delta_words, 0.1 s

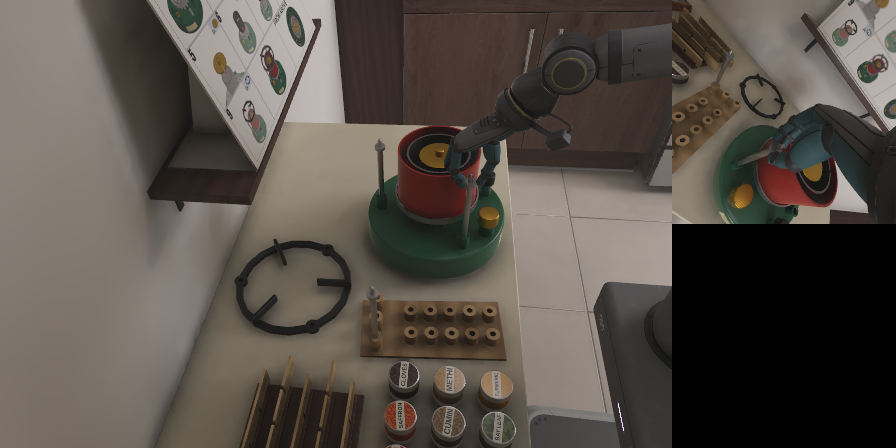R 159 560 626, 0 100 0, -99 0 15, 14, tips 12 25 105, 20 51 105, 6 52 106. Base. Camera 775, -6 71 70, 100 9 0

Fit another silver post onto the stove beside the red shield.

R left 1 up 26 near 3 tipaway 0 open 4t500499500i500503500m500501500 B500500500
